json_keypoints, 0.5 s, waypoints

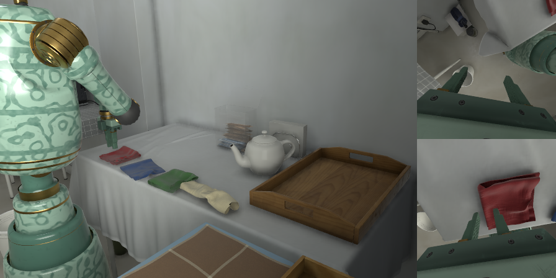R 346 101 45, 0 1 -100, 1 -100 -1, 31. L 278 376 185, 1 0 -100, -71 -71 -1, 81. Base. Camera -334 -1142 495, 68 66 -31, 69 -72 -5
{"right": {"points": [346.8, 99.8, 164.6, 346.0, 125.9, 44.8, 346.6, 75.1, 44.5]}, "left": {"points": [276.0, 376.9, 304.6, 242.1, 340.4, 184.2, 313.6, 412.3, 185.0]}, "base": [0.0, 0.0, 0.000]}

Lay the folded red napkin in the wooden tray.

{"right": {"points": [349.2, 105.5, 135.6, 349.0, 126.2, 14.7, 349.5, 75.5, 16.7]}, "left": {"points": [276.1, 376.8, 304.6, 242.1, 340.3, 184.2, 313.6, 412.2, 185.0]}, "base": [0.0, 0.1, 0.000]}
